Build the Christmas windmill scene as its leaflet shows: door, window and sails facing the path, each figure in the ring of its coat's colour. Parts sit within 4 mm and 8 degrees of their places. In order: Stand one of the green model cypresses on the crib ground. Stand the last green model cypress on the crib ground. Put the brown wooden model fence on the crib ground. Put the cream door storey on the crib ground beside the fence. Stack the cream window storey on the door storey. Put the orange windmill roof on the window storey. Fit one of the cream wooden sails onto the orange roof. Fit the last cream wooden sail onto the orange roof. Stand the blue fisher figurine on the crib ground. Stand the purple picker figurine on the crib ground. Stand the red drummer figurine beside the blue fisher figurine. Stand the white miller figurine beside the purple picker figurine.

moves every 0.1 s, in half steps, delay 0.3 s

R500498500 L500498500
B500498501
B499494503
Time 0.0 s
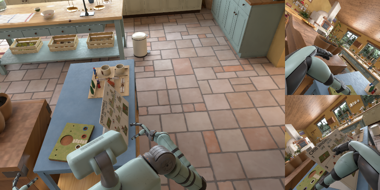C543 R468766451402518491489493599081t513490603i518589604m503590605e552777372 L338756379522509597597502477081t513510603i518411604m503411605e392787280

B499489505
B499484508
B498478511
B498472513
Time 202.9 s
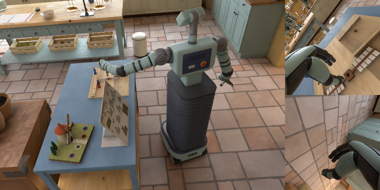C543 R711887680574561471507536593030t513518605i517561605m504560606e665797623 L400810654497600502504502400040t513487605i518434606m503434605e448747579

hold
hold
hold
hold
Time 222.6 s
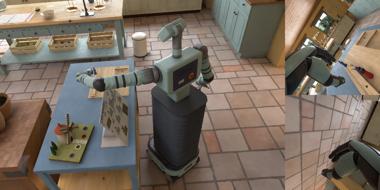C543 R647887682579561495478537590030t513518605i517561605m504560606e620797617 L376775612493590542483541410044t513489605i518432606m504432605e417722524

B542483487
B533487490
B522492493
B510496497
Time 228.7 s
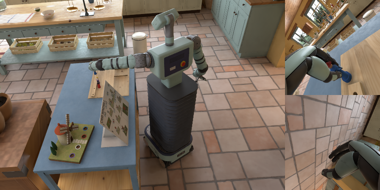C543 R647887707579561489484536592030t513518605i517561605m504560606e616797641 L365812676489596527535529411013t513476605i518451606m503449605e409738589

L509412495500514500500
L512402489498522499500
L514398483498530499500
L514404476498532499500
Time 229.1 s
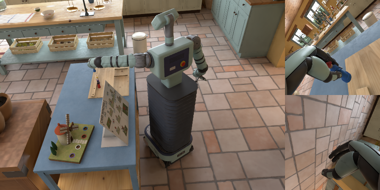C543 R647887707579561489484536592030t513518605i517561605m504560606e616797641 L366801675490596528532529410013t512476605i518451606m503449605e407731588

L514416470496530499500
L512440469496522499500
L511466470497514497500
L505484481
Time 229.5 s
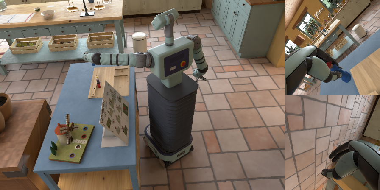C543 R647887707579561489484536592030t513518605i517561605m504560606e616797641 L369781671496596528513528405013t512476605i518451606m503449605e407718580

hold
L501498498500502500500
L503498500
hold
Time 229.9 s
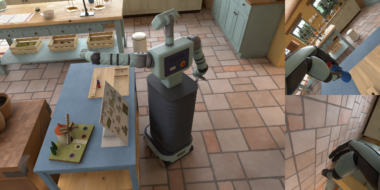C543 R647887707579561489484536592030t513518605i517561605m504560606e616797641 L370775666499597526504526404013t512476605i518451606m503449605e407714575

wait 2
B497501501
B487504504
B474508507
B462511510
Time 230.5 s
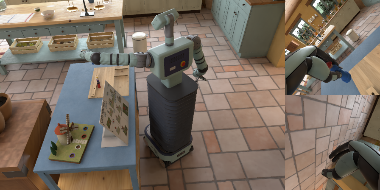C543 R647887707579561489484536592030t513518605i517561605m504560606e616797641 L370775666499597526504526404013t512476605i518451606m503449605e407714575

B453514513
B447516515
B444517515
B446516515
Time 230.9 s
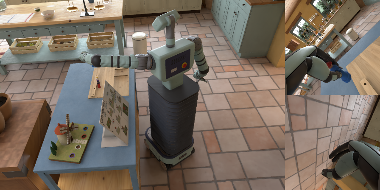C543 R648888697579561491482537591030t513518605i517561605m504560606e620797627 L372775649498597526506526404013t512476605i518451606m503449605e413714554

B451514514
B460512511
B471509508
B484505505
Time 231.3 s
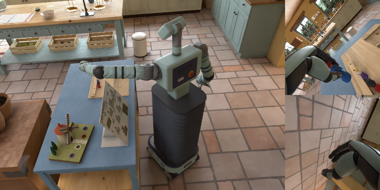C543 R650887679579561495478536591030t513518605i517561605m504560606e623797612 L376775619497596526510526404013t512476605i518451606m503449605e419714532

B493504503
B492509505
B485519510
B476529516
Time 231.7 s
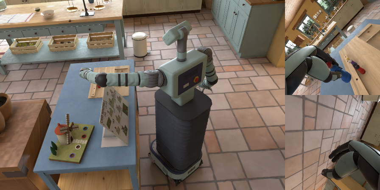C543 R651887668579561497475536590030t513518605i517561605m504560606e627797601 L380774600496596527513527405013t512476605i518451606m503449605e425714516

B469536521
B464541524
B461544525
B461545525
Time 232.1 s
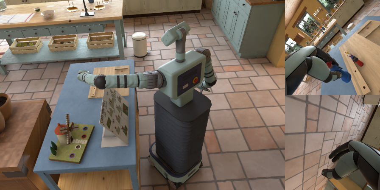C543 R645889663579561499473537589030t513518605i517561605m504560606e623797592 L376775589496597525516525404013t512476605i518451606m503449605e424714501

B463543524
B467539522
B472533519
B479524514
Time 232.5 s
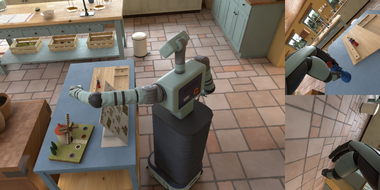C543 R630887640579561506465536586030t513518605i517561605m504560606e613797568 L368775542494596526524526407013t512476605i518451606m503449605e423714458

B487515508
hold
hold
hold
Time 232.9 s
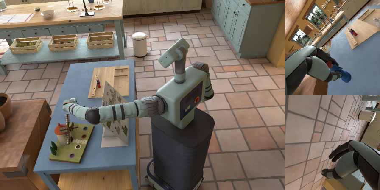C543 R622886627579561511461536585030t513518605i517561605m504560606e609797556 L365775515492596526529527408013t512476605i518451606m503449605e424714438

hold
hold
hold
hold
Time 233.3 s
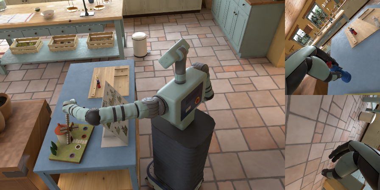C543 R621888628579561510461537584030t513518605i517561605m504560606e609797556 L365775516492597525529526408013t512476605i518451606m503449605e424714437

hold
hold
hold
L507506490
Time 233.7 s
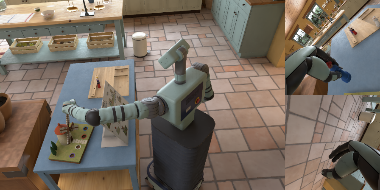C543 R621887627579561511461536584030t513518605i517561605m504560606e609797556 L365775515492596525529526408013t512476605i518451606m503449605e424714437

L512520476500498500500
L520538466497498500500
L525554460496498498500
L532566462493496498500
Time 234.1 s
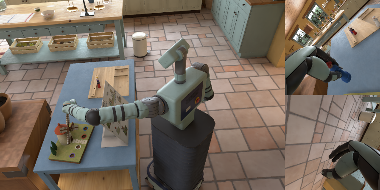C543 R621887627579561510461537584030t513518605i517561605m504560606e609797556 L365776515492597525529526408013t512476605i518451606m503449605e424714437

L534574465492494499500
L528570477493494498500
L517562490
L508546497
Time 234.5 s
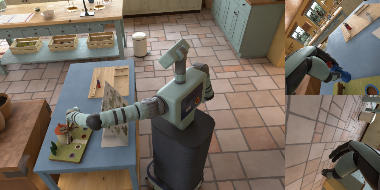C543 R621887627579561510461536584030t513518605i517561605m504560606e609797556 L370788506493597521531523408013t512476605i518451606m503449605e426717431

L504528499
L504510499
L502500499
L502496499
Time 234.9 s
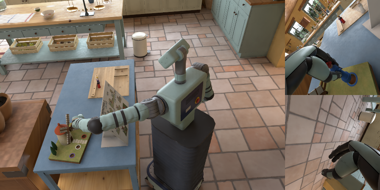C543 R621887627579561510461537584030t513518605i517561605m504560606e609797556 L374803503493598518534520408013t512476605i518451606m503449605e426724431

hold
hold
L502498499502500499500
L502500499506500498500
L502500499506500498500
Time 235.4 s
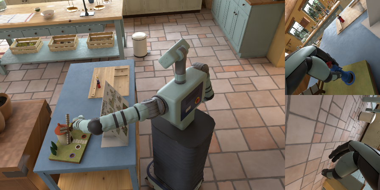C543 R621887627579561510461536584030t513518605i517561605m504560606e609797556 L374805503493598518534520408013t512476605i518451606m503449605e426726431

L500500497506500498500
L502504499
L503510500
L502512499
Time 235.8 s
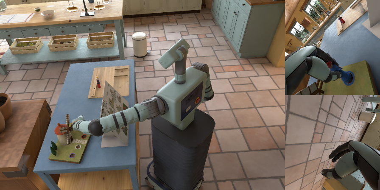C543 R621887627579561510461536584030t513518605i517561605m504560606e609797556 L374805503495598521534522409013t512476605i518451606m503449605e426727430

L502510499
L503504500
hold
L503496498
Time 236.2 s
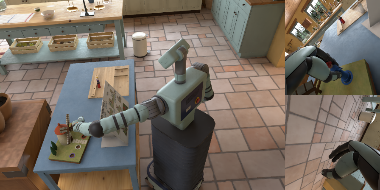C543 R621887627579561510461537584030t513518605i517561605m504560606e609797556 L374808503495597523534523409013t512476605i518451606m503449605e426731431

hold
hold
hold
Lt501493498i500505498m500501500
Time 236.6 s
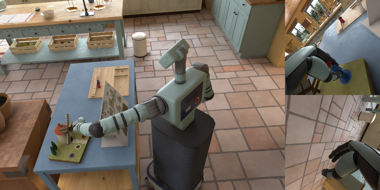C543 R621887627579561510461537584030t513518605i517561605m504560606e609797556 L374809503495597523534523409013t512476605i518451606m503449605e426731430

Lt500501500i500501500m500501500
Li500499500m500499500
Lt500501500i500498500m500498500
Lt500502500i500497500m500497500
Lt500503500i500497500m500497500
Lt500507500i499488499m500492500
